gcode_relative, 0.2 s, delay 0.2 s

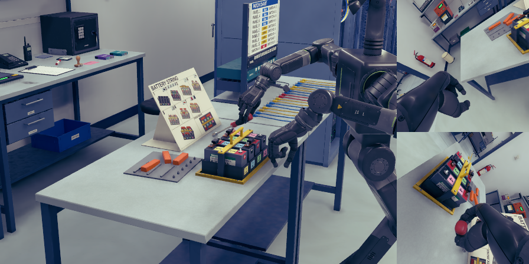R 367 -360 118, 25 -20 -95, 63 78 0, 28, tips 14 24 125, 23 66 125, 6 67 125, -10 42 60, -22 40 54. L 365 371 202, 0 0 -100, -99 17 0, 6, tips 16 -32 124, 16 -62 126, 6 -43 74, -10 -40 66, -22 -39 59. Base. Camera 680 1857 792, -5 -95 -31, -100 5 0

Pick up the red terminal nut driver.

T1 G91 G1 X-7.1 Y6.1 Z-26.6 A0.0 B0.0 C0.0 S12.6
T2 G91 G1 X0.0 Y0.0 Z0.0 A0.0 B0.0 C0.0 S6.2
